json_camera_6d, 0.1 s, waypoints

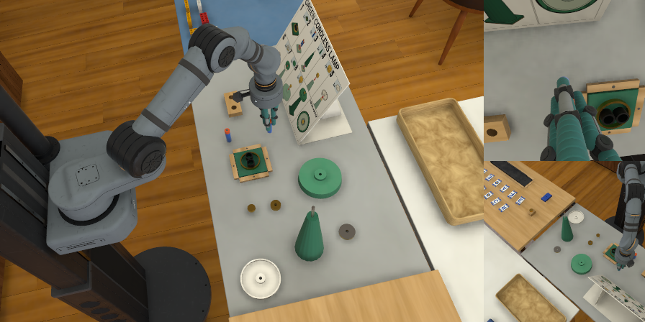R 90 -126 1445, 10 52 85, 76 51 -40, 16. Camera 1244, -10 -52 -85
{"arm": {"position": [0.090, -0.126, 1.445], "rotation": [0.644, -0.685, 0.339, 0.758, 0.513, -0.402], "gripper": 0.016}}

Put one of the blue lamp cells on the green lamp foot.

{"arm": {"position": [0.048, -0.091, 1.403], "rotation": [0.476, -0.772, 0.421, 0.874, 0.364, -0.321], "gripper": 0.009}}
